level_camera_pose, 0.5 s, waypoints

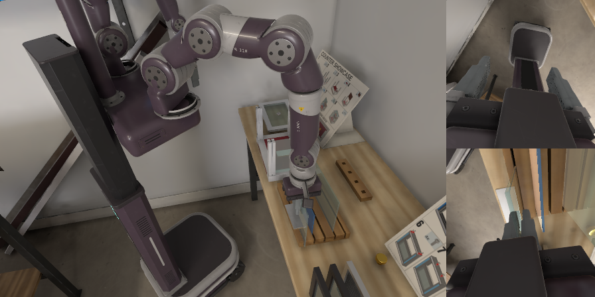R 150 693 523, 1 100 0, 99 -1 12, 8. L -201 490 1051, 0 100 0, 64 0 -77, 94. Base. Camera 813, -7 64 77, 99 12 0
R537673381501600500599499512008 L450623513500600500564500423094 B500500500

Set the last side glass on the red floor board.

R537671381500600500599500512000
